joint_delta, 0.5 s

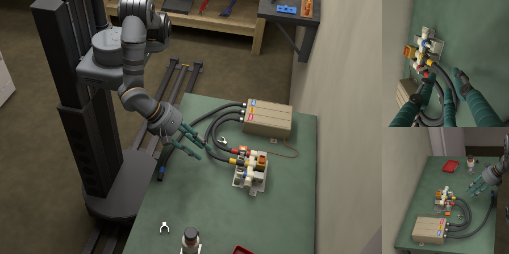R joints -25 107 43 112 52 58 54, 458 -256 91, 70 9 -71, -31 -86 -41, 37. Torso joints 792. Camera 599 -1027 1035, -16 66 -73, 97 24 2

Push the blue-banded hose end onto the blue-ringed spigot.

R605372428488243383787500
